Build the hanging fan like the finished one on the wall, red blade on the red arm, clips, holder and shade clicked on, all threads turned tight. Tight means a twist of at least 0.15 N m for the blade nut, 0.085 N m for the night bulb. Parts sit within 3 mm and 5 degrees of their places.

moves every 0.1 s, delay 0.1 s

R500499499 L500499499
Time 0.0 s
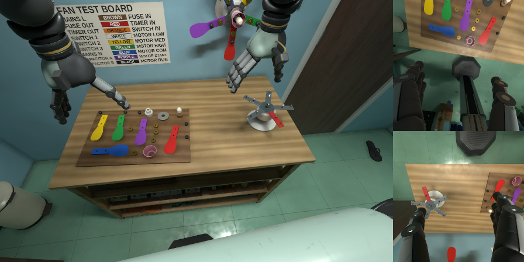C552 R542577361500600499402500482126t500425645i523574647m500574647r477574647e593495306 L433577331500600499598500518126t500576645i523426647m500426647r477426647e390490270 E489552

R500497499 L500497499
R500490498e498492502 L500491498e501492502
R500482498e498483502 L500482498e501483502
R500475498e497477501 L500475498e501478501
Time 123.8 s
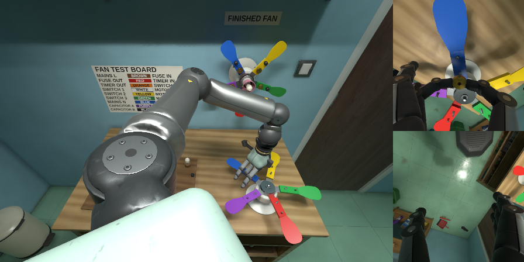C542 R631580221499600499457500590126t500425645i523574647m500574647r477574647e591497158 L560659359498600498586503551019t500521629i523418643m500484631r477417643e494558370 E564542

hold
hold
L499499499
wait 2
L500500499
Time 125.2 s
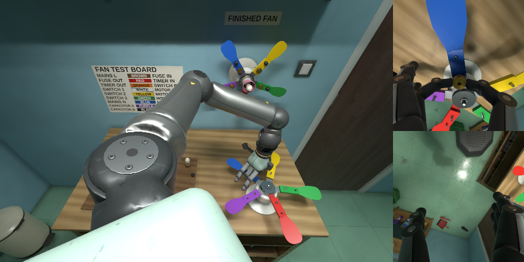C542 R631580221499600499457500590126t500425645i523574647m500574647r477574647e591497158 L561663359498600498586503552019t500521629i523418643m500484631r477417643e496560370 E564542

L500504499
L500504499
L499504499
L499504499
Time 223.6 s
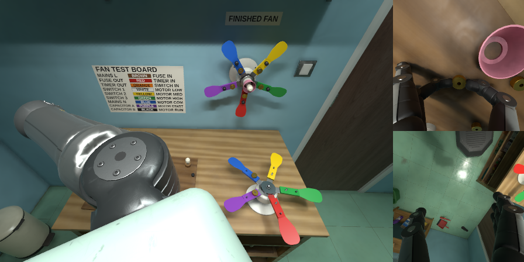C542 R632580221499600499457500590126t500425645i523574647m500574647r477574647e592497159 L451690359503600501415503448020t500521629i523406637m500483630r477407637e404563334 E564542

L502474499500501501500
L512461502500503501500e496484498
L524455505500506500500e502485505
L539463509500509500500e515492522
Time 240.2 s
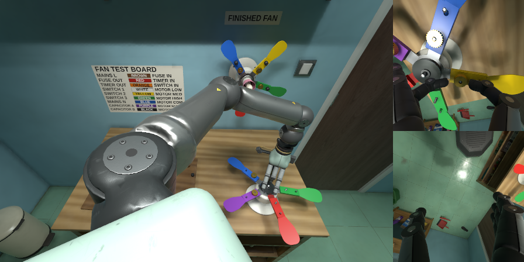C542 R631579221499600499457500590126t500425645i523574647m500574647r477574647e590496158 L581663361497600494535507593035t500527629i523398630m500475630r477399631e516561362 E564542

L499500500499444499500e493509502
L499500499500444500500
L500499499500443500500
L500499500499444499500
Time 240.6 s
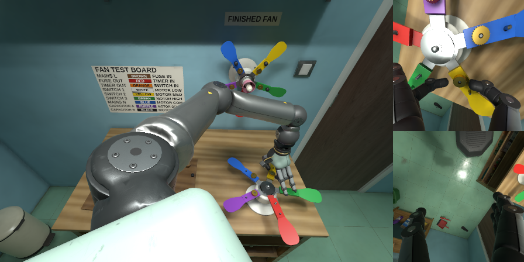C542 R631580221499600499457500590126t500425645i523574647m500574647r477574647e591497158 L582664361503600494453507588035t500527629i523398630m500475630r477399631e511566364 E564542

L500499500499443499500
L499499500500443499500e499506500
L499499500500443500500
L499499500499443499500e504501499
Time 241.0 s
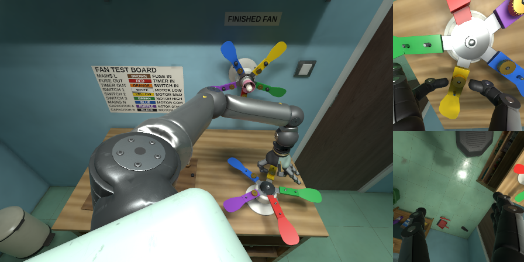C542 R631580221499600499457500590126t500425645i523574647m500574647r477574647e591497158 L582664361507600499403507523035t500527629i523398630m500475630r477399631e507570364 E564542

L499499500499443499500e507497498
L499499500500444499500e509497497
L499501500500447500500
L499502499500467500500
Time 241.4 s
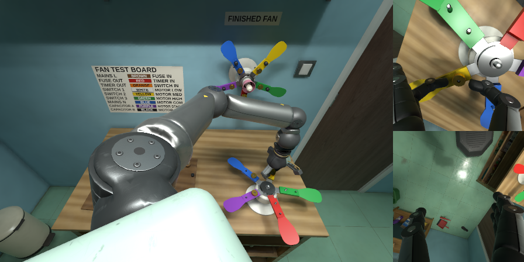C542 R631580221499600499457500590126t500425645i523574647m500574647r477574647e591497158 L582664362506600504419507442035t500527629i523398630m500475630r477399631e508570364 E564542

L499501499
hold
hold
hold
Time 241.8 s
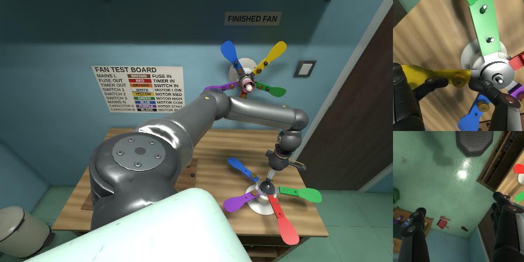C542 R631580221499600499457500590126t500425645i523574647m500574647r477574647e590497158 L582665362504600506439507421035t500527629i523398630m500475630r477399631e509571363 E564542

L499500499
hold
hold
hold
L499499500t500496500m500503500r500498498
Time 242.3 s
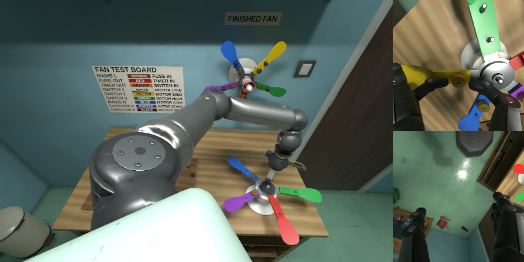C542 R631580221499600499457500590126t500425645i523574647m500574647r477574647e591497158 L582665362504600506439507421035t500527629i523398630m500475630r477399631e509571363 E564542

L499499500500501500500t500493500m500507500
Lt500495500m500510500
Lm500505500
Lt500498500m500505500
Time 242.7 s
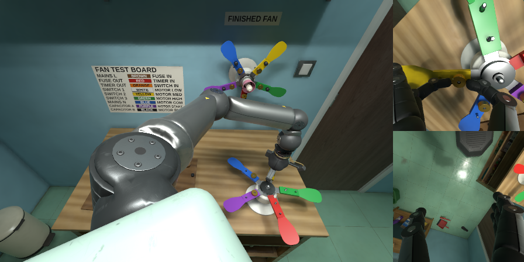C542 R631580221499600499457500590126t500425645i523574647m500574647r477574647e591497158 L582665362504600506438507422023t500522629i523398630m500482630r477400631e510571363 E564542

Lt500498500m500501500
Lt500497500m500501500
Lt500496500m500499500
Lt500498499m500504498r500498498
Lt500493496i500502502m500514493r500501500
Lt500488493i500506505m500522487r500503503
Lt500487492i500508507m500522486r500505504
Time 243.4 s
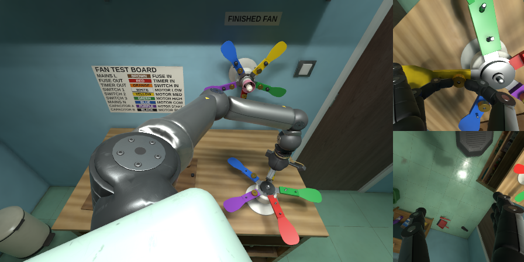C542 R631580221499600499457500590126t500425645i523574647m500574647r477574647e591497158 L582665362504600506438507422017t500519629i523398630m500484630r477402633e510571363 E564542

Li500497497r500495496
Lr500495496
Li500494494r500494495
Li500497497r500495496
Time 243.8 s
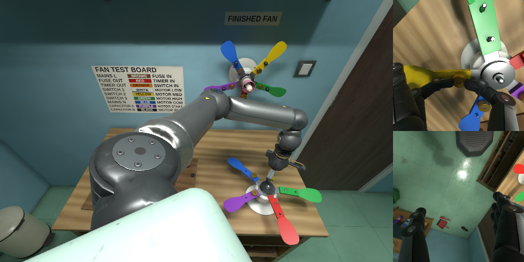C542 R631580221499600499457500590126t500425645i523574647m500574647r477574647e591497158 L582665362504600506438507422017t500519629i523399630m500485630r477400632e510571363 E564542

Lr500496496
hold
Lr500497497
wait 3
L499499499500523500500
L499499498500546500500
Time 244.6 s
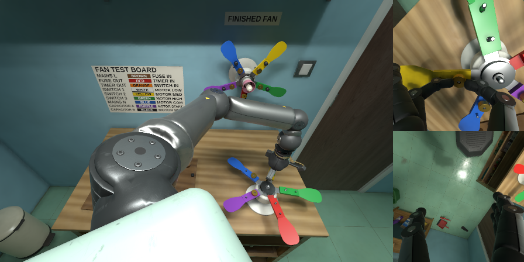C542 R631580221499600499457500590126t500425645i523574647m500574647r477574647e591497158 L582665362504600506435507424017t500519629i523397628m500484630r477397629e510571363 E564542

L499500498501555500500e499490503
L499499497501555500500
L498499497500555500500
L498499497500555501500
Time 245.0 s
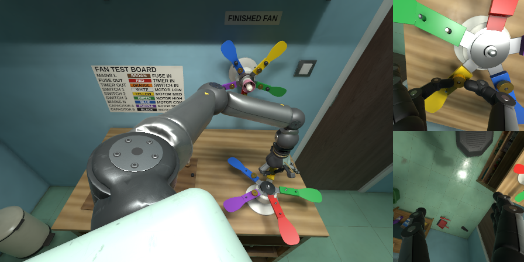C542 R631580221499600499457500590126t500425645i523574647m500574647r477574647e590497158 L582664362507600501400507495017t500519629i523397628m500484630r477397629e508567364 E564542

L498499496501555501500
L497499496501555500500e509491498
L497499496500556500500e511489497
L496499496500555501500e514490495
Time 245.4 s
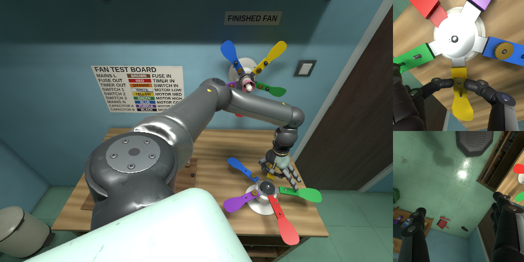C542 R631580221499600499457500590126t500425645i523574647m500574647r477574647e590497157 L582665361506600495429507571017t500519629i523397628m500485630r477397629e509564364 E564542

L496499496501555501500e515491494
L496499497501555501500e515490493
L497499497501556500500
L497499498501555500500
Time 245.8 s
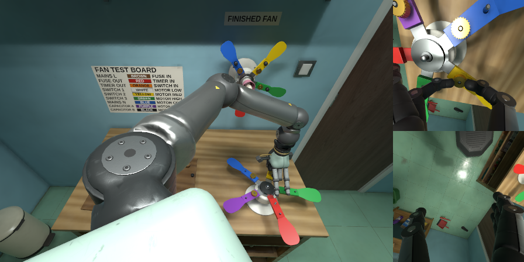C542 R631580221499600499457500590126t500425645i523574647m500574647r477574647e590497158 L581665361500600493504507600017t500520629i523397628m500485630r477397629e514559363 E564542

L497499499501556501500
L497499499501554501500
L497499500501555501500
L497499500501556501500
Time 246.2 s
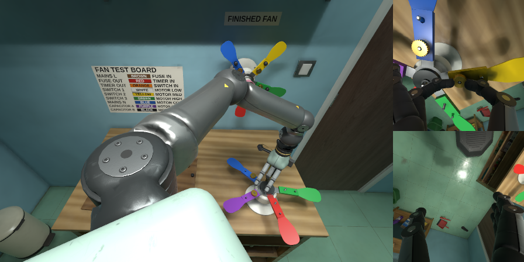C542 R631580221499600499457500590126t500425645i523574647m500574647r477574647e590497158 L581665361495600495576507564017t500520629i523397628m500486630r477397629e519555360 E564542

L498499500501556500500
L498499500501555500500e506497496
L498499501501554501500
Re501501503 L499499501501555501500e503500498
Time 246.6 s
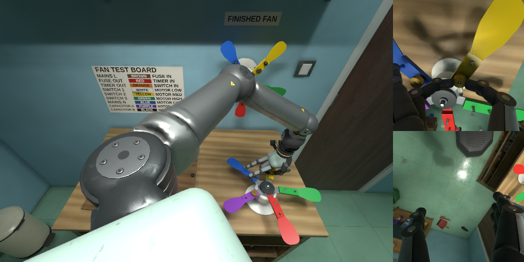C542 R631580221499600499457500590126t500425645i523574647m500574647r477574647e590497158 L580665361493600501599507486017t500520629i523397628m500485630r477397629e522551359 E564542

L499499500501555500500
L500499500500556500500e499500501
L500499500500556501500
L500499500501552500500
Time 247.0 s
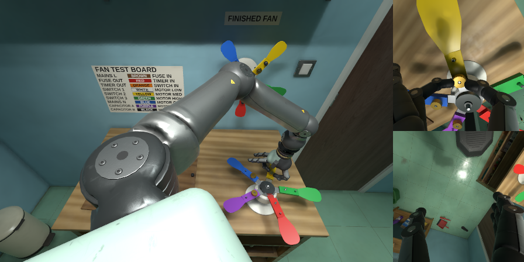C542 R631580221499600499457500590126t500425645i523574647m500574647r477574647e590497158 L581665362496600505557507418017t500520629i523397628m500485630r477397629e522550359 E564542

L500499499501533500500
hold
hold
hold
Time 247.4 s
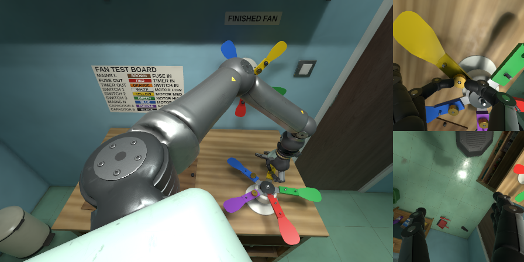C542 R631580221499600499457500590126t500425645i523574647m500574647r477574647e591497158 L581665362498600507521507403017t500520629i523397628m500485630r477397629e522547359 E564542

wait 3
Lt500493497m500511494r500499499
L500499499500499500500t500501500m500501500r500499500
Lm500499500
L500499499500496500500t500501500
L499498499500478499500t500501500m500499500r500501501
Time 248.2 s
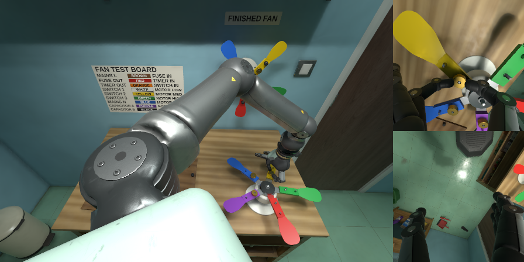C542 R631580221499600499457500590126t500425645i523574647m500574647r477574647e591497158 L581665362498600507522507403019t500520629i523397628m500484630r477397629e522547359 E564542

L498497499500457499500t500502500r500502502
L497497499499448500500t500505500m500495500
L498498499499445500500t500508500m500490500r500499500
L498499499500444500500t500506500m500491500
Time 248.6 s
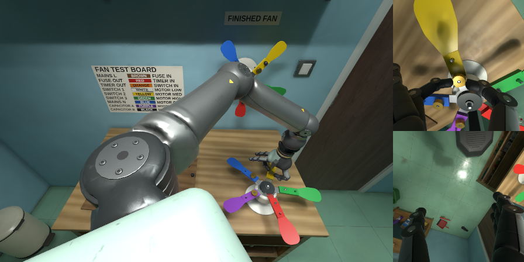C542 R631580221499600499457500590126t500425645i523574647m500574647r477574647e590497158 L581664362495600505568507427022t500522629i523397628m500483630r477398630e521551359 E564542

L498499498500444500500t500503500i500501501m500495500r500499499
L499499498499445499500
L499500499499444499500
L499500499500445500500r500497498
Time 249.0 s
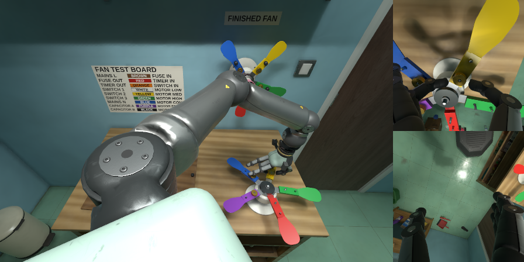C542 R631580221499600499457500590126t500425645i523574647m500574647r477574647e590497158 L581664361493600499600507502035t500527628i523397629m500475630r477399631e520557360 E564542

L499499498500445500500
L499499498499444499500r500498498
L499499499499445499500
L499499499499445500500e494508502
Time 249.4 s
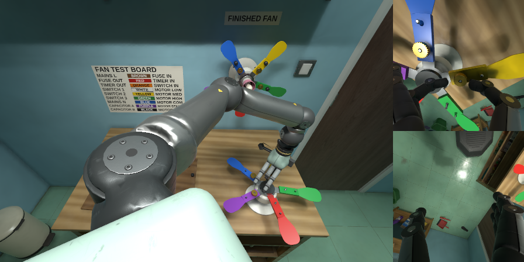C542 R631580221499600499457500590126t500425645i523574647m500574647r477574647e590497158 L581664361496600495565507575035t500527628i523398629m500475630r477398629e516562362 E564542

L500500499500444500500
L501500498500446500500
L500499499499445500500
L500499500499445499500
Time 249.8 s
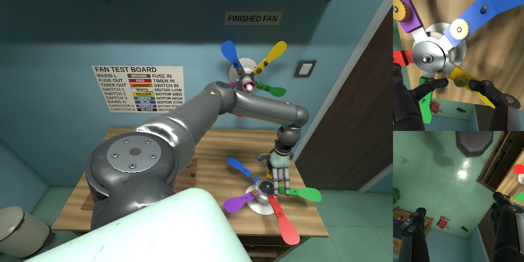C542 R631580221499600499457500590126t500425645i523574647m500574647r477574647e591497158 L581664361501600493489507599035t500527628i523398629m500475630r477397629e512566363 E564542

L499499500500445499500
L499499500500445500500e496507500
L499499499499445500500
L500499499499445499500
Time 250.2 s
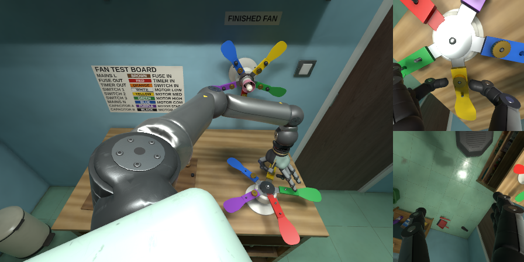C542 R631580221499600499457500590126t500425645i523574647m500574647r477574647e591497158 L582664361506600496419507559035t500527628i523398629m500475630r477397629e508570364 E564542

L499500500499444499500e502503499
L499499500499444500500e504496499
L499499501500445500500e507496498
L499500500500445500500
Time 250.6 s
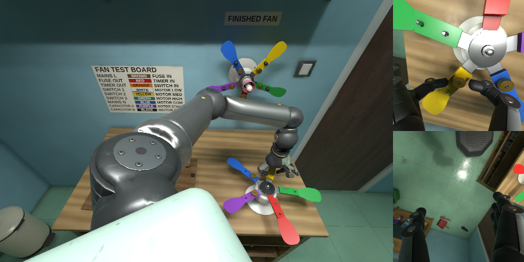C542 R631580221499600499457500590126t500425645i523574647m500574647r477574647e591497158 L582664362507600501402507480035t500527628i523398629m500475630r477397629e507571364 E564542

L499500499500448499500e507505496
L498502499500467499500
L499501500500488500500
L499500500
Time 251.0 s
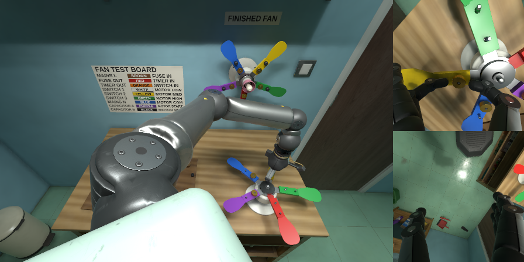C542 R631580221499600499457500590126t500425645i523574647m500574647r477574647e590497158 L581665362505600506438507422035t500527628i523398629m500475630r477397629e508572363 E564542

hold
hold
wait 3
L498499500500501500500t500497500m500503500
Lt500493500m500507500
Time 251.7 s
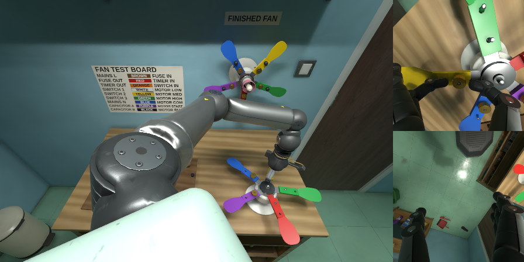C542 R631580221499600499457500590126t500425645i523574647m500574647r477574647e590497158 L581665362504600506439507421035t500527628i523398629m500475630r477397629e509572363 E564542

Lt500490500m500510500
Lt500499500m500503499r500501501
Lt500495498i500504504m500509496r500505504
Lt500491495i500506505m500515491r500506505
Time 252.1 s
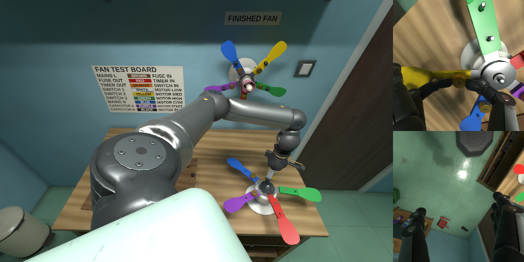C542 R631580221499600499457500590126t500425645i523574647m500574647r477574647e591497158 L581665362504600505438507422021t500521629i523398629m500482630r477398629e509572363 E564542

Lt500486493i500506505m500520488r500506505
Li500506505r500506505
Lt500486493i500506505m500520489r500506505
Lt500486493i500507505r500507505
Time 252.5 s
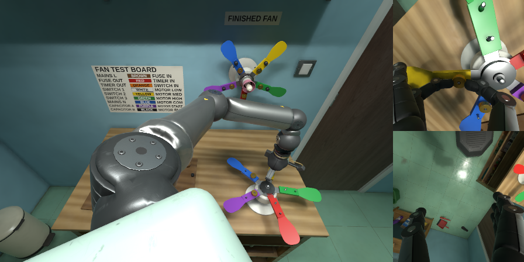C542 R631580221499600499457500590126t500425645i523574647m500574647r477574647e591497158 L581665362504600505438507422018t500519628i523403634m500484628r477404634e509572363 E564542

Lt500485492i500507505m500521488r500507504
L499500499i500504503r500505503
Li500493495r500493494
Lr500487490
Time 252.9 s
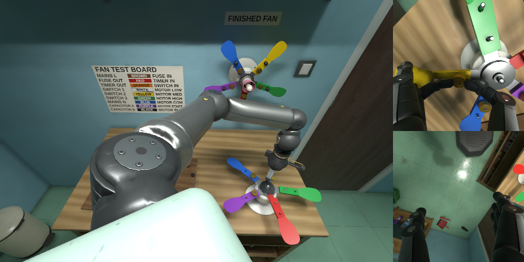C542 R631580221499600499457500590126t500425645i523574647m500574647r477574647e591497158 L581665362504600506438507422018t500519629i523410640m500484629r477412640e509572363 E564542

Li500495496r500487490
Li500495496r500491493
Li500495496r500495496
Li500493494
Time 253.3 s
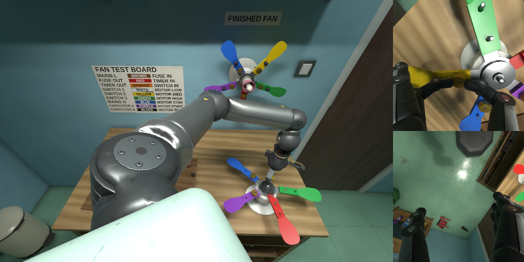C542 R631580221499600499457500590126t500425645i523574647m500574647r477574647e591497158 L581665362504600506438507422017t500519629i523404635m500484629r477399630e509572363 E564542

hold
hold
hold
hold
L499500499500524500500
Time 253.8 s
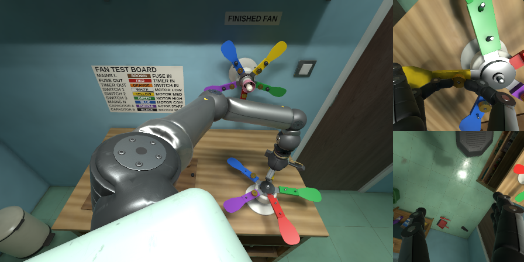C542 R631580221499600499457500590126t500425645i523574647m500574647r477574647e591497158 L581665362504600506438507422017t500519629i523398629m500484629r477397629e509572363 E564542

L499500499500547500500
L499500498500555500500
L499500498501554500500e502490502
L499501498501555500500
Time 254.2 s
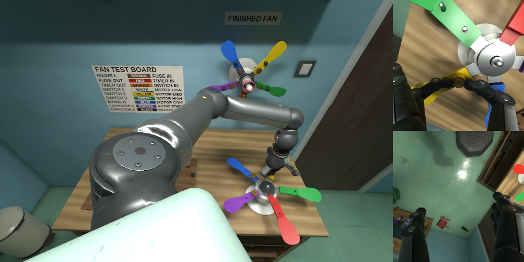C542 R631580221499600499457500590126t500425645i523574647m500574647r477574647e591497158 L581665362507600502406507465017t500518629i523398629m500484629r477397629e507570364 E564542

L499500497501555500500
L499500497500556501500
L498500497500556501500
L498500497501555500500
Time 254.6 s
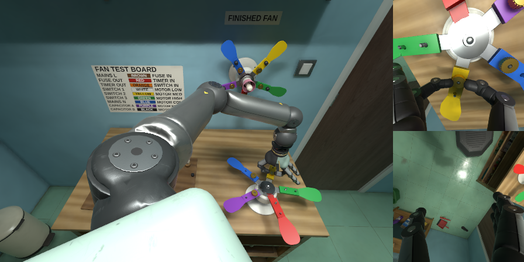C542 R631579221499600499457500590126t500425645i523574647m500574647r477574647e590496158 L582665362507600497411507545017t500518629i523398629m500484629r477397629e508566365 E564542

L498500497501556500500e514490495
L497500497501555501500
L497500497501556501500
L497500497501556501500
